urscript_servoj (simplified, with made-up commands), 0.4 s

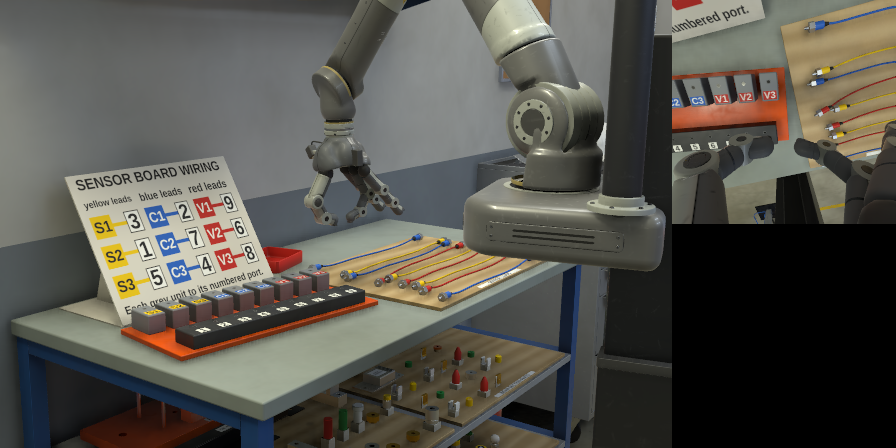R joints 22 29 -3 112 -13 47 83, 505 -211 159, -4 -2 -100, -50 -87 3, 24, tips 0 -24 158, 30 125 157, 0 22 160, -30 125 157. Torso joints 871. Base. Camera -159 1385 506, 38 -90 -20, -92 -39 1
servoj([0.3766, 0.5039, -0.0571, 1.9588, -0.2199, 0.8189, 1.4572])
rq_move(216)
set_thumb([0.000, -0.024, 0.158])
set_index([0.030, 0.125, 0.157])
set_middle([0.000, 0.022, 0.160])
set_ring([-0.030, 0.125, 0.157])
set_torso([0.871])
set_base([0.000, 0.000, 0.0000])

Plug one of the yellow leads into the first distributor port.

servoj([0.4571, 0.7090, -0.1250, 1.7232, -0.1227, 0.9634, 1.6801])
rq_move(215)
set_index([0.030, 0.126, 0.157])
set_middle([0.000, 0.023, 0.160])
set_ring([-0.030, 0.126, 0.157])
set_torso([0.869])
set_base([0.000, 0.000, 0.0001])
